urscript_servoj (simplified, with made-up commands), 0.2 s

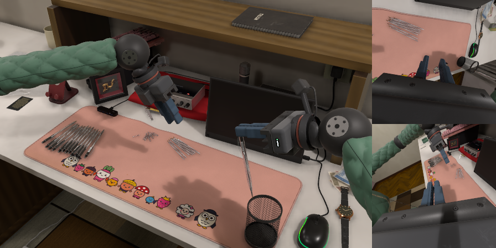R joints -38 81 55 126 139 -53 -37, 569 -402 1029, 37 86 -36, 88 -44 -15, 5. L joints 91 17 -80 95 100 -72 -132, 731 -211 921, -4 -48 -88, -48 -76 44, 26. Torso joints 457. Camera -85 -421 1525, 79 17 -60, 20 -98 -2
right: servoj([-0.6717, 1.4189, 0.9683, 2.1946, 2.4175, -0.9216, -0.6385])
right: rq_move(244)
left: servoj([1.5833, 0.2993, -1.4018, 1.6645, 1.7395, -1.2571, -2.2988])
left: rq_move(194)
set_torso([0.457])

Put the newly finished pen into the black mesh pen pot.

right: servoj([-0.6777, 1.3669, 1.0189, 2.1995, 2.4581, -1.0069, -0.7826])
right: rq_move(255)
